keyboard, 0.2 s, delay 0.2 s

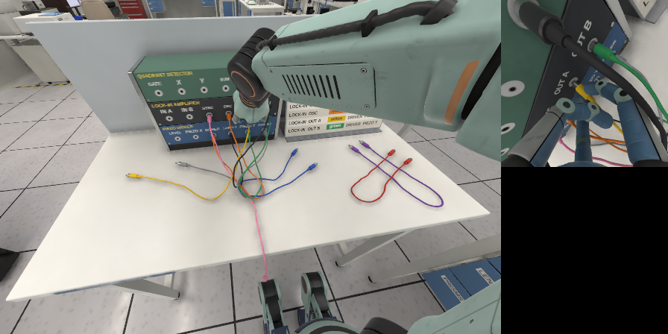R -5 281 456, -7 75 66, 8 67 -74, 18, tips 0 29 108, 10 2 143, -12 3 143. Base. Head -9 49. Camera 1276, 0 75 66, 100 0 0

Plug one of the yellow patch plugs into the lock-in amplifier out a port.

> w1 x15
